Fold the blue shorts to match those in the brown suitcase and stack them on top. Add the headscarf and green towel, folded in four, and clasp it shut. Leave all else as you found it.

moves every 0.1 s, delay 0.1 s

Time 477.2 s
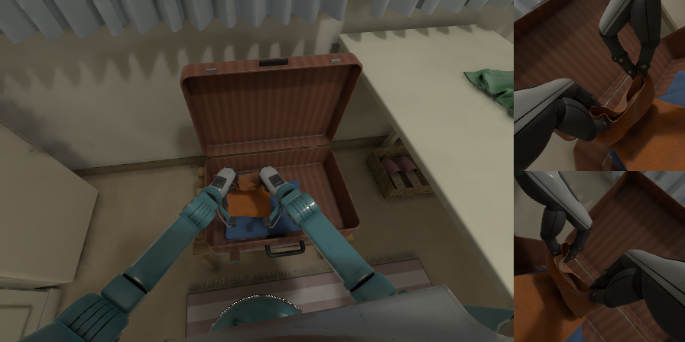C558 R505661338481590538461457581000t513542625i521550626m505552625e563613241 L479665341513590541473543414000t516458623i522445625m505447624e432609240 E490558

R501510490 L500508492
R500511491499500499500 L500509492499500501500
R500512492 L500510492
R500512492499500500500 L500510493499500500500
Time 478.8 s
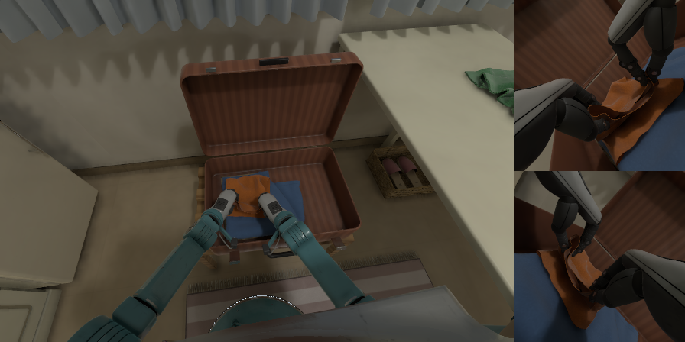C558 R505681325483593534460462584000t513542625i521550626m505552625e556613235 L479680329512593536473538412000t516458623i522445625m505447624e438611233 E490558

R500500500
hold
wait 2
R500502500 L499503501
R501505500 L499506502
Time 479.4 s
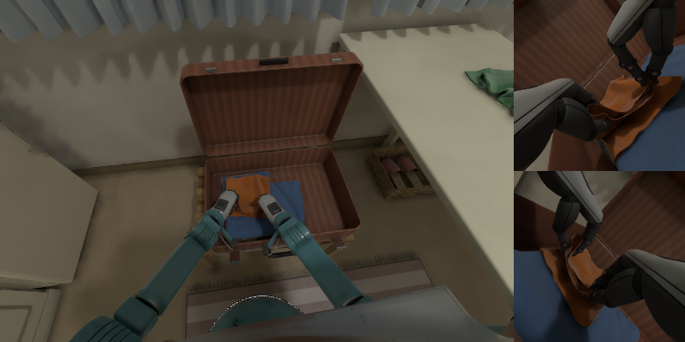C558 R505681325484593533460463584000t513542625i521550626m505552625e556613235 L479681329511593535473537411000t516458623i522445625m505447624e439611234 E490558

R501507500 L499507502
R501506500 L499506502
R501506499 L498506502
R501506500 L498506502
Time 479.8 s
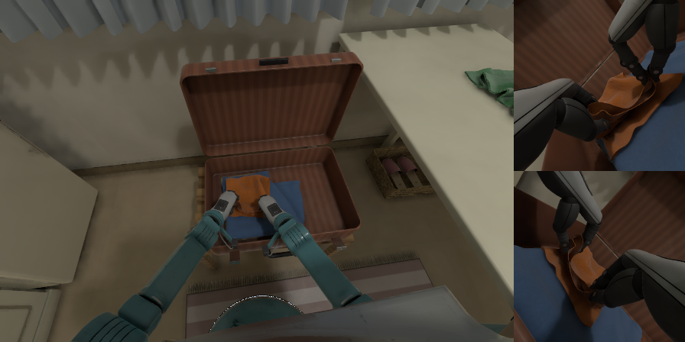C558 R505684325484593533460463584000t513542625i521550626m505552625e555613236 L478684330511593535473537411000t516458623i522445625m505447624e441611236 E490558

R501504500500500500500 L499504501
hold
hold
R501500500500500500500 L500501500500500500500
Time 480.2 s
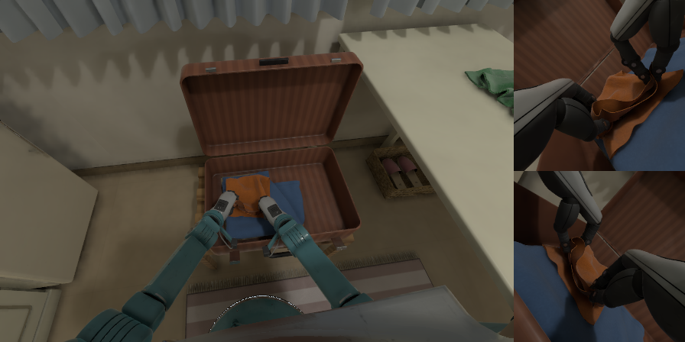C558 R505685325483593534460463584000t513542625i521550626m505552625e555613236 L478685330511593535473537411000t516458623i522445625m505447624e442611236 E490558

hold
L499500500
hold
hold
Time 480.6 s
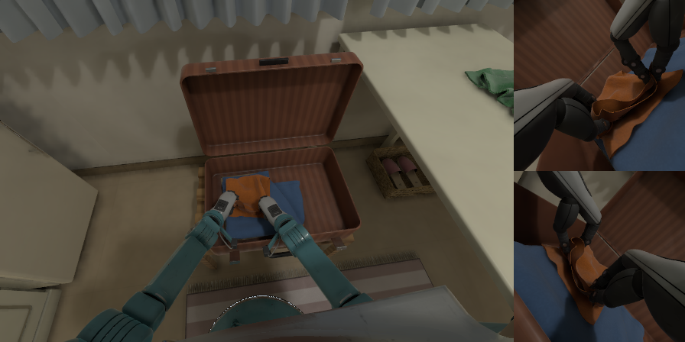C558 R505685325483593534460462584000t513542625i521550626m505552625e555613236 L478685330511593536473537411000t516458623i522445625m505447624e442611236 E490558

R501499498499500499500 L500499499
R502498497498500498500t506535482i497476488m500489494 L500498498499500501500t503472486i497521490m500508496
R502498497498500498500t504516493i499492496m499497498 L499497497497500501500t501490496i498507497m499499499
R501498497497500499500t502503499i499500499m499500500 L499497497497500501500t499503501i499500500m499496501
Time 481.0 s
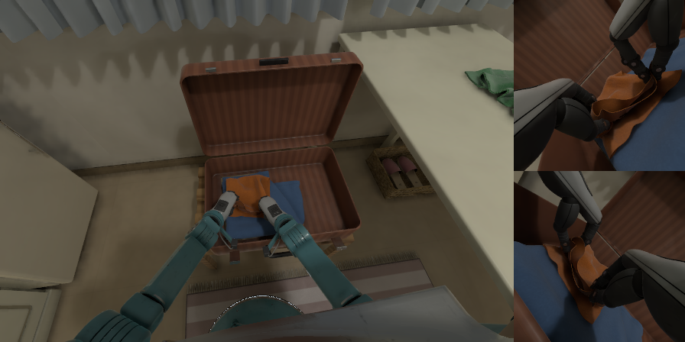C558 R505685324485593532460464584000t513542625i521550626m505552625e555613236 L478685330511593535472536411000t516458623i523445625m505447624e441611236 E490558

R500498497497500499500t502493499i500508499m500507500 L500498497498500501500t499513502i499491501m499490501
R500498497t502497500i499503499m500502500 L501498497498500501500t499509502i500495501m500495501
R500497498499500499500t502491500i500508499m500507500 L501498496t499512501i500491500m500492500
R500498498t501496500i500504500m500502500 L500498496499500500500t500502500i500499500m500499500
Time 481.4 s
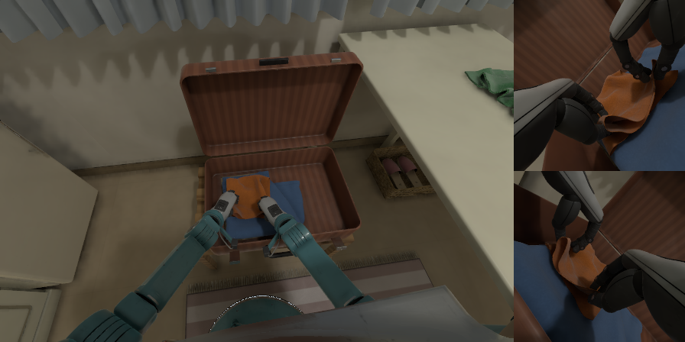C558 R506684323486595529459468585005t515537624i521557625m504557625e557613234 L478684328509595531472533410015t515468625i521438626m504438625e437611235 E490558

R501498497499500500500t500492500i500508500m500507500 L501498495499500500500t500506500i500494500m500494500
R501497497499500500500t500498500i500502501m500503500 L501498496499500500500t500501500i500498500m500499500
R500497497t500493500i500506500m500507500 L501498496499500500500t500507500i500493500m500493500
R500498497499500499500t500498500i500502500m500503500 L500498496499500500500t500502500i500499500m500499500
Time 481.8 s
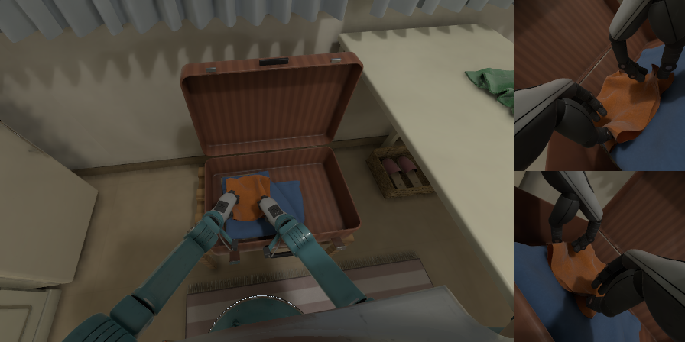C558 R506683322487595528459469586017t515531624i521563625m504563625e558613233 L478683326509595530472531409024t515472624i521434626m504434625e436611234 E490558

R500498497t500492500i500507500m500507500 L500498496499500500500t500507500i500494500m500494500
R501498497499500500500t500498500i500502500m500502500 L500498496499500501500t500501500i500499500m500499500
R501498498t500493500i500507500m500507500 L500497497t500507500i500493500m500493500
R501497499t500498500i500502500m500502500 L500496497t500501500i500499500m500499500
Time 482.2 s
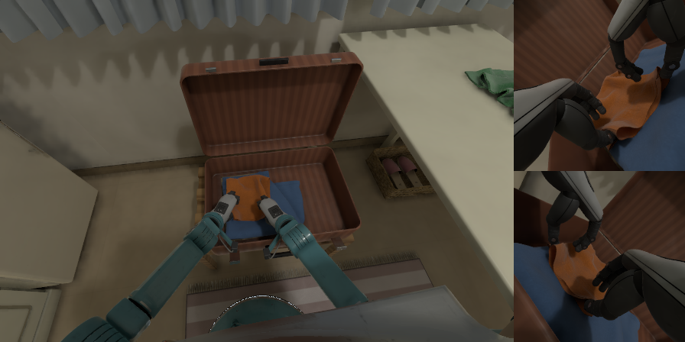C558 R507682321487596527459470586027t515526624i521568625m504568625e558613232 L478682325509595529472530409032t515477624i521430626m504430625e435611233 E490558

R501497499t500493500i500507500m500507500 L500497497t500507500i500494500m500494500
R501496498t500498500i500502500m500502500 L500497497t500501500i500499500m500499500
R501496499t500493500i500507500m500507500 L500497497t500506500i500495500m500495500
R501496499t500498500i500502500m500502500 L500496497t501501500i500499500m500499500
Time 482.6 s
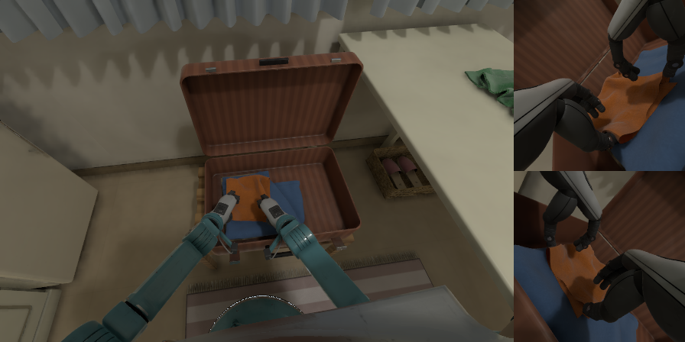C558 R507680320487595527459470586037t515521624i521573625m504573625e559612231 L478680323508595529472530409041t515481624i521425626m504425626e433612231 E490558

R501497499t500494500i500505500m500505500 L499496497t501504500i500496500m500496500
R501497498t500498500i500501500m500501500 L499496498t500501500i500499500m500499500
R501497498t500496500i500503500m500503500 L500497498t500502500i500498500m500498500
R501496498 L500497498t500502500i500498500m500499500
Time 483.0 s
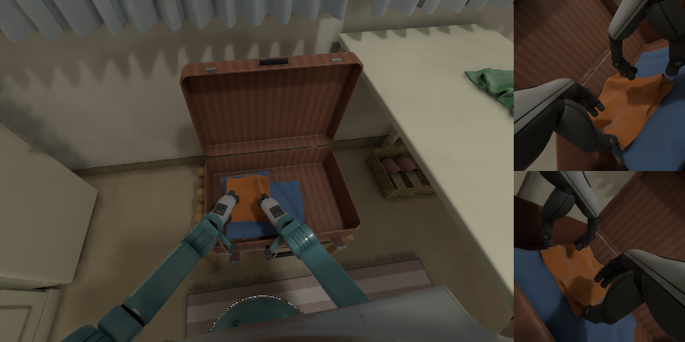C558 R507679319487596527459470586046t515516624i521577625m504578625e560612230 L478679322509595529472530409047t515484624i521422626m504422626e432612230 E490558

R501496499 L499496497
R501497499i500501500 L499496497m500499500
R501497499i500501500e507500501 L500496497
R501496499t500499500m500501500e507500501 L500497497m500499500
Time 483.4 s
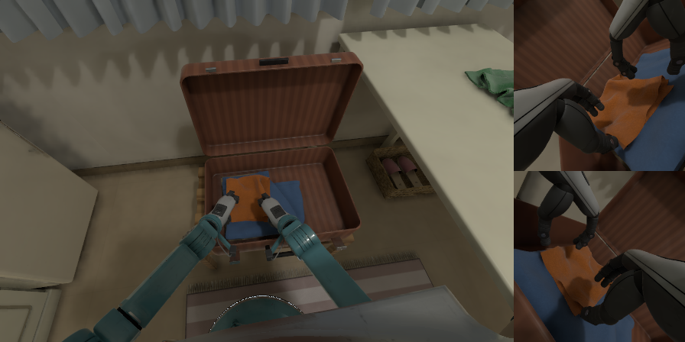C558 R508677319487596527459471586050t515514624i521579625m504579625e561612229 L478677321509595529472530409050t515486624i522421626m504421626e431612229 E490558

R501496499e504500499 L500497497
R501497498i500501500e502500498 L500496498t500501500
R501496498e502499498 L499496498
R502495499e503499498 L499495497
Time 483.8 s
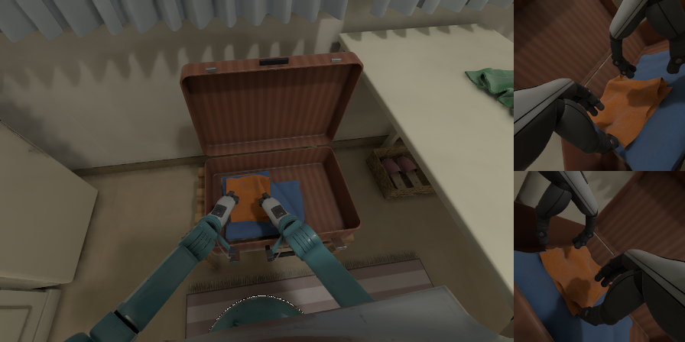C558 R508676318487596527459470586051t515514624i521580625m504580625e564612229 L478675320509595529472530409051t515486624i522420626m504420626e429612227 E490558

R505488499e508499496 L497489495
R509481499 L495481494
R511477498501499500500 L495477494501500499500
R510477498 L495477494
